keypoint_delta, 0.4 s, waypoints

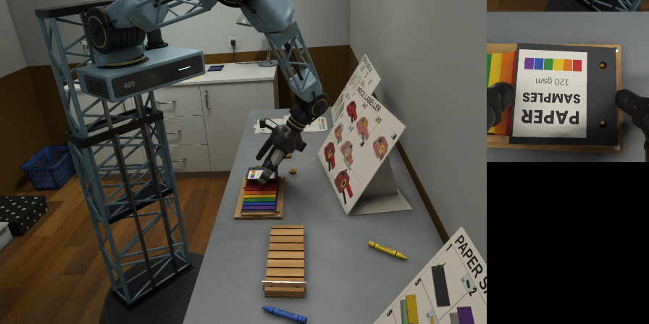R 13 634 1203, -57 82 1, 13 8 99, 99, tips 0 -65 176, 30 95 176, 0 58 178, -30 95 177. Camera 704, -4 44 90, 100 9 0

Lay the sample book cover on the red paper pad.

R500508500502502515498499485t500509500i500500500m500486499r500500500
